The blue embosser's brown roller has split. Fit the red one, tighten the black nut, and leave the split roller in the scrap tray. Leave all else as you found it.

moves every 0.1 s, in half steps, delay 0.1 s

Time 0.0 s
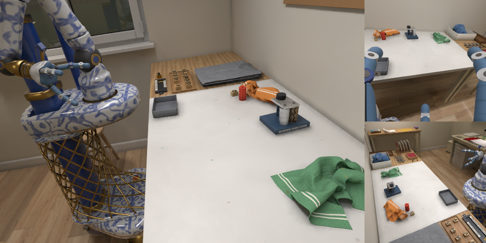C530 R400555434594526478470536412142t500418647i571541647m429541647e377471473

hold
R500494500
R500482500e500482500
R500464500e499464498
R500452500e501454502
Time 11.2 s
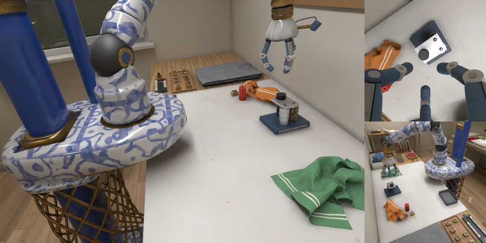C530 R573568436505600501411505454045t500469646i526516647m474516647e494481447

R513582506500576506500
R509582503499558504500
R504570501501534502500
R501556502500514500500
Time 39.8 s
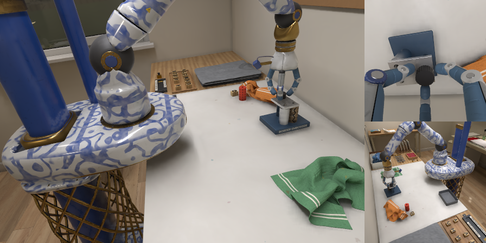C530 R575589437500600500562500578039t500472646i524514647m476514647e513480416

R500500500499606498500
R499500498499608498500
R499500498499608498500
R500500500499606498500
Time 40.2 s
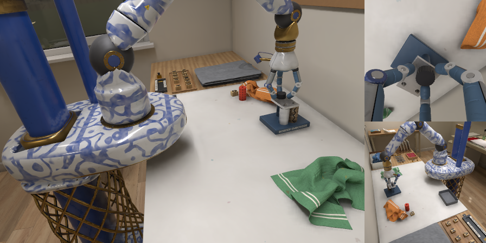C530 R575590437500600500600500502039t500472646i524514647m476514647e511480422

R500500500499606498500
R500498500501608497500
R499498498501608497500
R497500499499606498500
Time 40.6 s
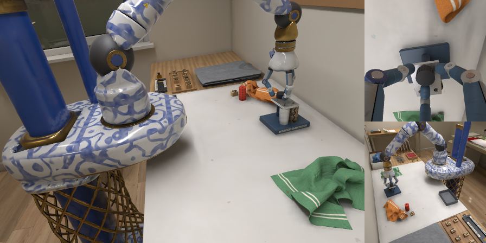C530 R575590437500600500578500438039t500472646i524514647m476514647e509481428

R500500500500608500500
R500500500499606498500
R500500500499606498500
R498500501501606497500
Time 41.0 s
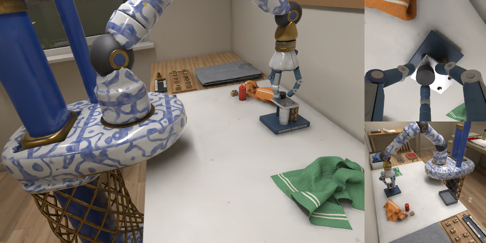C530 R575590437500600500512500401039t500472646i524514647m476514647e507483435

R500500500501606497500
R500500500499608498500
R500500500499608498500
R500500500499592498500
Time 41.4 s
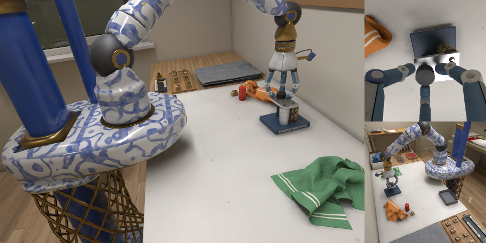C530 R575590437500600500438500422039t500472646i524514647m476514647e505486441

R500498500499572498500
R500498500500544500500
R500500500500518500500
R500500500500504500500
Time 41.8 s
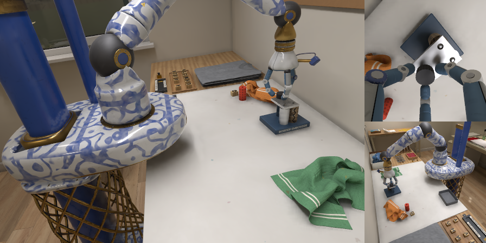C530 R575590437500600500410500457039t500472646i524514647m476514647e504488444

hold
Ri499500500m501500500
Rt500504500i496498500m505497500
R500500500500498500500
R498500501500496500500t500504500i496497500m505497500
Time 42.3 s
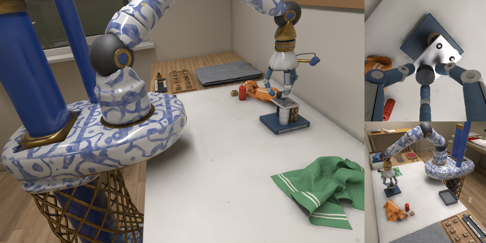C530 R575590437500600500410500457035t500474646i522513647m478513647e504488444

Rt500504500i496497500m505497500
R500500500500494500500t500504500i495497500m505497500
R500500500500490500500t500499500i499500500m502499500
R500500500500476500500t500504498i493496496m507496496e500500500
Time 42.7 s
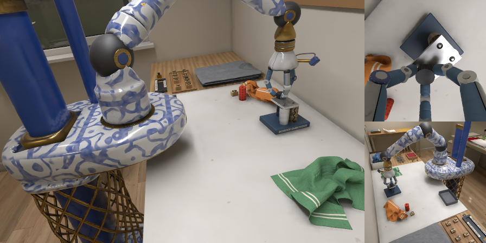C530 R575590437500600500411500454028t500477647i520511648m482510648e504487443

R500500500500460500500t500508496i488493493m512494493
R502500499501436502500t500510496i488492493
R501498497501412502500
R500498500501398502500t500509497i487490494m513494494
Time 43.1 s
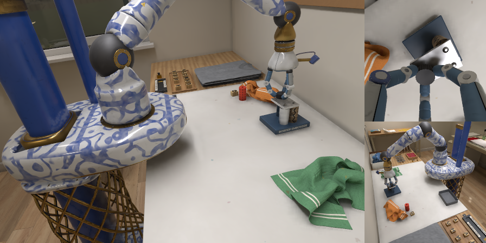C530 R575590437500600500434500425026t500478646i518512646m483509646e505486441

R500498500499394503500t500510496i486489493m516493492
R500498500501394502500t500512495i485488491m517492491
R500498500501392502500i485488491
R500498500501392502500t500511495
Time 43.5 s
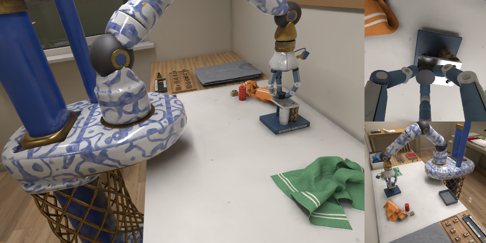C530 R575590437500600500505500400025t500479646i518511646m483510646e507483434

R500498500501394502500
R500498500501392502500
R501498502501392502500
R499498503501392502500
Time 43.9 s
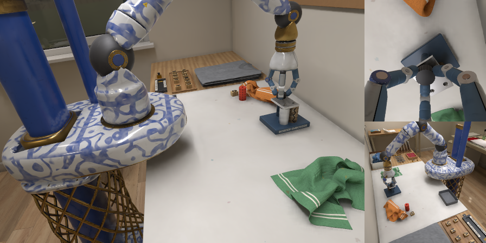C530 R575590436500600500575500433025t500479646i518511646m483510646e509481427

R499498503501394502500
R499498503501394502500
R498498501501394502500
R498498501501392502500i486487492m518493491
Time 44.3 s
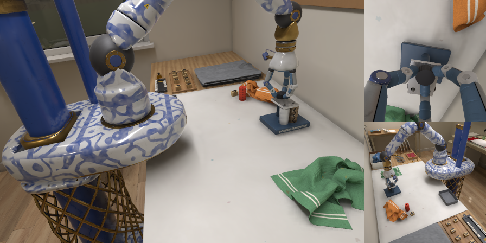C530 R575590436500600500600500505025t500479646i518511646m483509646e511480421

R496498501499394503500
R496498501499392503500e506500479
R496498501501392502500
R496498501501394502500
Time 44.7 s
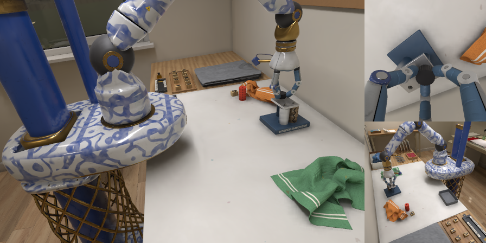C530 R575589437500600500567500574025t500479646i518511646m483510646e513480415

R496498501501394502500
R496498501501392502500
R496498499501392502500
R496498499499394503500
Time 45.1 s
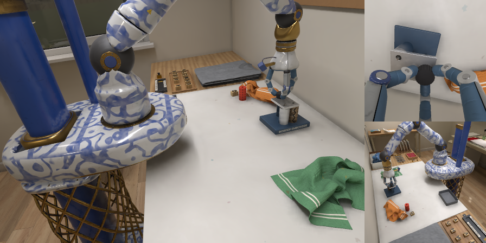C530 R575589437500600500495500600025t500478646i518510646m483510646e515481408

R496498499498394501500
R497498499500392500500
R497496499501392502500
R497496499501394502500
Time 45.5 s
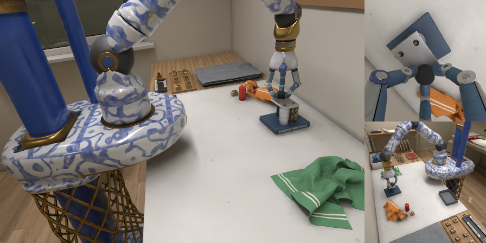C530 R575589437500600500426500567025t500478646i519510646m484509646e517482402

R497494499501394502500
R499496498501394502500t500512495i484490491m515493492
R499498498500392500500
R500496500500406500500i483491491m514492493
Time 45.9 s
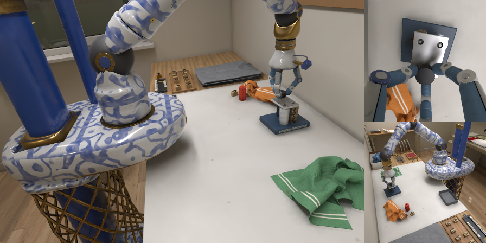C530 R575588437500600500400500495025t500478646i520509647m485510646e519484396

R500496500500428500500
R500498500500456500500
R500500500500482500500
Rt500510496i485492493m511493494
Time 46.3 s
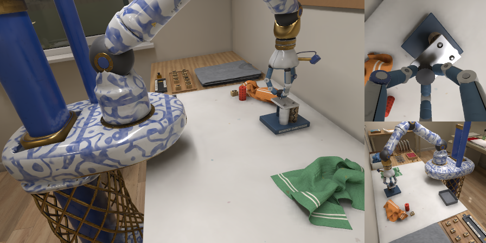C530 R575587436500600500413500451025t500478646i520509646m485510646e519486393

Rt500508497i487493494m509494495
hold
R500492500i487493494
R500482500
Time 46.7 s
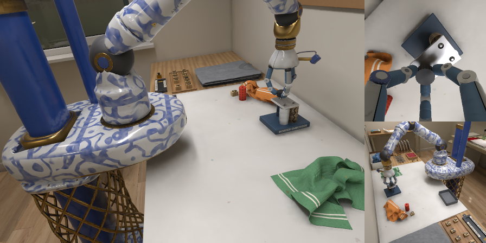C530 R575587436500600500413500451026t500478646i520510646m484510646e519485393

R494480502500510500500
R487486506500526500500
R477494512500548500500
R468498517500570500500
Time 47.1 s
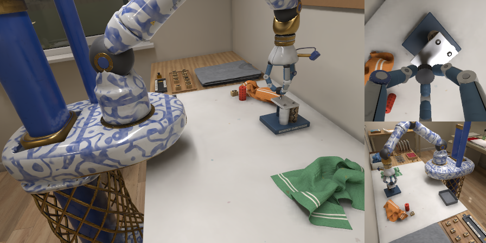C530 R573584437500600500407500463026t500478646i519510646m484510646e517482395

R461498521500584500500t500510496i487493494m512493495
R459498522500590500500t500511495i485492492m513492493
R457498522500592500500t500513494i483491491m515490492
R459498522500592500500
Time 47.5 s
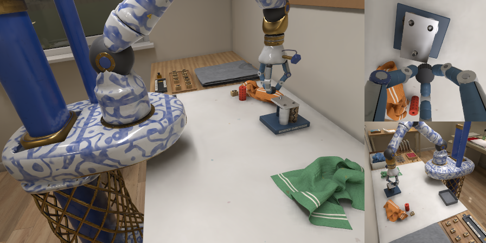C530 R565584442500600500403500523026t500478646i519510646m484510646e512476402

R459498522500594500500t500512495i484491492
R457498522500594500500
R457504522500592500500
R457512522500592500500
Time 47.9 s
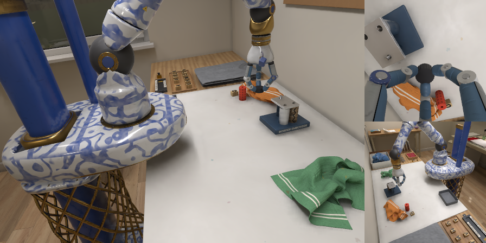C530 R556584446500600500439500579025t500478646i519510646m483510646e505471409

R459534522500592500500
R459558522500590500500
R462578519500580500500
R470584516500564500500
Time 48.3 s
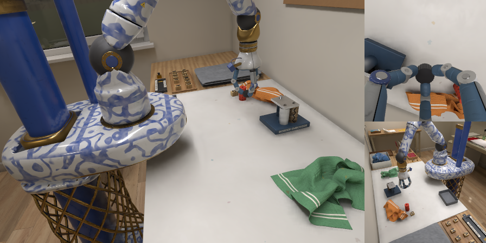C530 R547594451500600500501500600025t500478646i519510646m483510646e504472419

R482576508500542500500
R490564503500520500500
R496546501
R498530501
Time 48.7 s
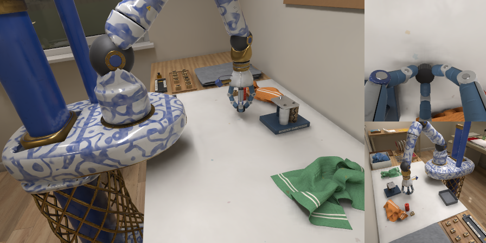C530 R543609453499600500527500596025t500478646i519510646m483510646e509480426

R499516498t500510496i486493494m512491494
R499508498t500508497i489494495m510493495
R500504500
hold
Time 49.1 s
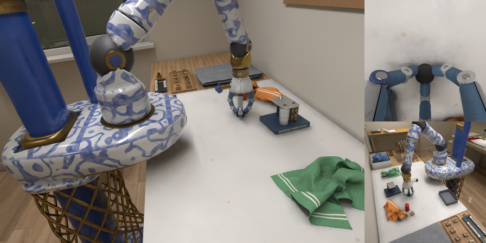C530 R543612453500600500527500596026t500478646i518510646m483510646e510481427

Rt500510496i488494495m511493495
Rt500509496i489494495m510493495
Rt500510496i488494495m511492495
R500502500500502500500t500505499i494497498m506496498
Rt500499500i501500500m500501500
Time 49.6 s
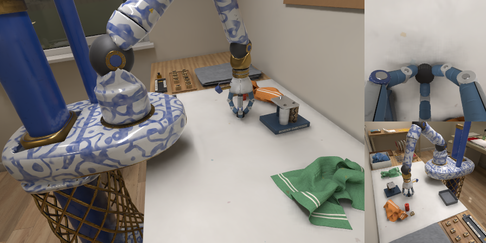C530 R543612453500600500527500596026t500477646i518510646m483509646e510481427

R500500500500502500500m499501500
R500502500500504500500t500498500i501501500m499501500
R500500500t500498500i502501500m498501500
R500498500t500497500i503502500m497501500
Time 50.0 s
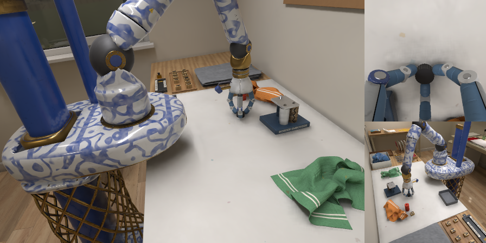C530 R543613453500600500529500596030t500475647i520511647m481511647e510481427

R500488500t500491500i508505500m490505500
R500476500t500486500i512508500m486508500
R503456497499504498500t500483500i515509500m484510500
R506432494499510498500t500487500i513508500m486508500
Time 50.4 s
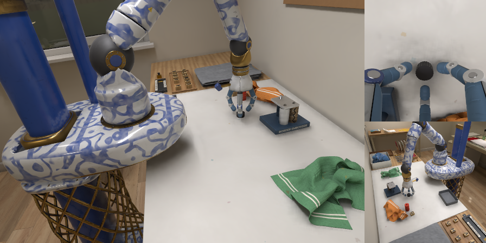C530 R544606453501600500531500595062t500459647i533519647m467519647e507478425

R516416484502526493500
R531408473505546488500
R542410461508564485500
R550416454513578481500
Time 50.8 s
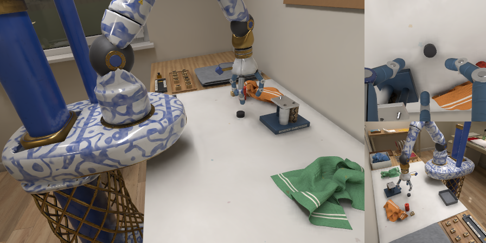C530 R550589448508600502557493582075t500454647i539522647m460522647e497467420

R555438450517584480500
R555462449519584481500
R555484449523582480500
R555494450525582481500
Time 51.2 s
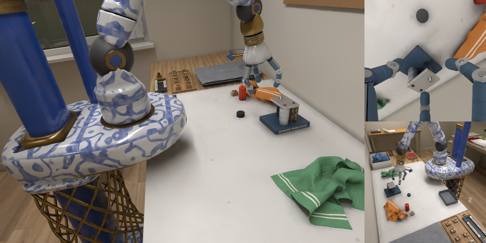C530 R562580437525597506591475532075t500454647i539523647m460522647e492462416

R553498451528578482500
R550500452529572484500
R538502462525558488500
R525500475518538490500
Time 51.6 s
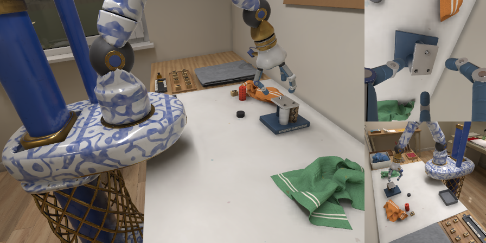C530 R572580428538592509590465476075t500454647i539523647m460522647e494463414

R513500487509520495500
R504500494
hold
hold
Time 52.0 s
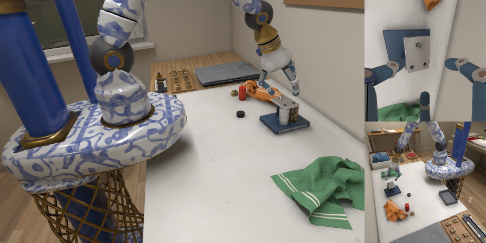C530 R574580426541591509587464466075t500454647i539523647m460522647e495463413

R501500502
R503500503498500507500
R506500504495500518500
R510502505494500533500
R513508506491500545500e546544538
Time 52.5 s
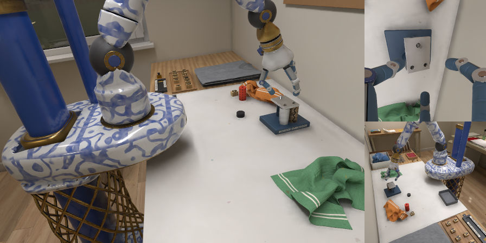C530 R575580427529595507591475468075t500454647i539523647m460522647e498466416

R513528508490500545500
R509548510490500539500
R505558503493500525500
R502554499497500511500
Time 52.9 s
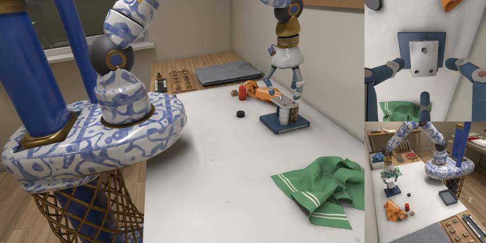C530 R576587428503600501595497468075t500454647i539523647m460522647e510479423

R500538500
R500522500500500500500
R500510500
hold
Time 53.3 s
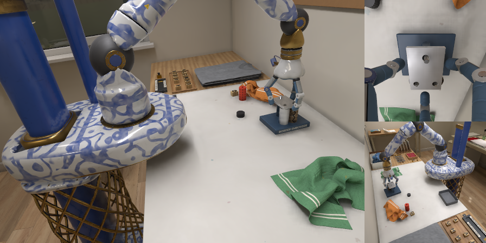C530 R577594428500600500595500468075t500454647i539523647m460522647e513483423

hold
Rt500503500i498499500m503499500
R499498498500498500500t500509500i493496500m508496500
Rt500506500i496498500m504498500
R499498498500500500500t500504499i494496499m506497499
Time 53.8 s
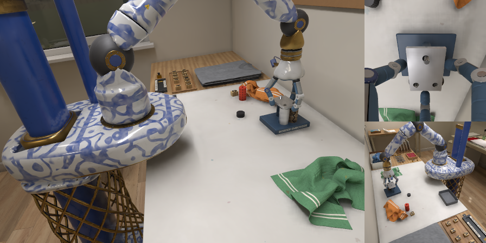C530 R577594428500600500595500469065t500460647i536521647m465520647e513483423

R500500500500502500500t500507498i489494497m510494497
Rt500511497i484490495m515491495
hold
Rt500513497i484489496m512493497
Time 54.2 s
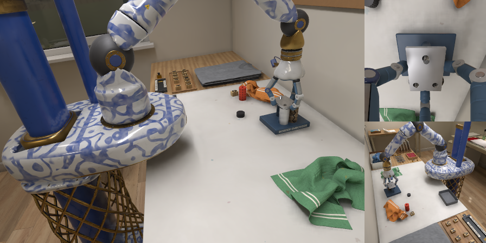C530 R577595428500600500595500468058t500462646i533520646m470517645e513483423

hold
Ri485489496
R500498500
R500494500
R500480500
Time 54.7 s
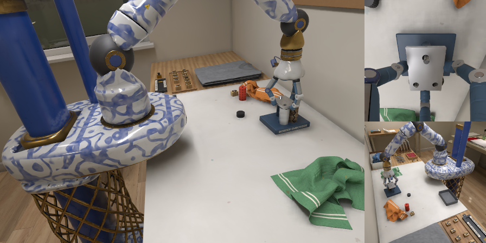C530 R577594428500600500595500468058t500462646i533520646m470517646e513482423

R498468501i486488495
R494464502
R489468506
R469480521i486486495
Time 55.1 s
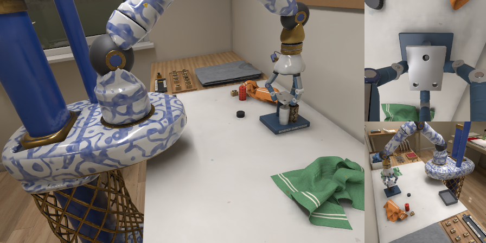C530 R576588428500600500595500469057t500463646i533520646m470517646e509479423

R447492536
R422498553
R403502565
R398518567
